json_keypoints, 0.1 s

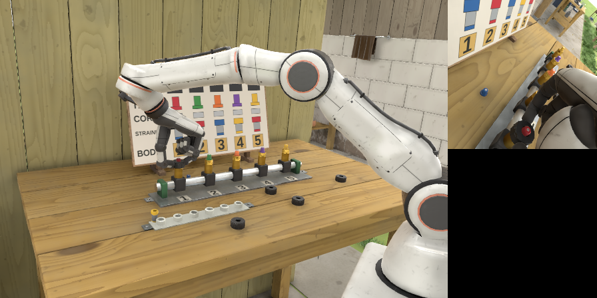R 710 -30 90, -1 -3 -100, -35 -94 3, 18, tips 22 39 154, 24 93 157, 9 64 89, -14 60 80, -31 59 72. Base. Camera 77 825 467, 47 -83 -29, -86 -51 5
{"arm": {"points": [711.9, -26.4, 209.5, 717.0, -11.8, 89.0, 703.9, -47.4, 90.1], "thumb": [22.3, 39.1, 154.2], "index": [24.2, 93.0, 157.0], "middle": [9.2, 63.7, 89.5], "ring": [-14.2, 60.1, 79.7], "little": [-31.3, 59.4, 72.1]}, "base": [0.0, 0.0, 0.000]}

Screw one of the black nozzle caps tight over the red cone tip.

{"arm": {"points": [712.7, -26.0, 208.8, 717.6, -9.7, 88.2, 703.5, -48.3, 89.4], "thumb": [22.4, 36.9, 154.3], "index": [24.2, 94.5, 156.5], "middle": [9.2, 63.2, 89.6], "ring": [-14.3, 59.7, 79.8], "little": [-30.4, 58.7, 72.8]}, "base": [0.0, -0.1, 0.000]}
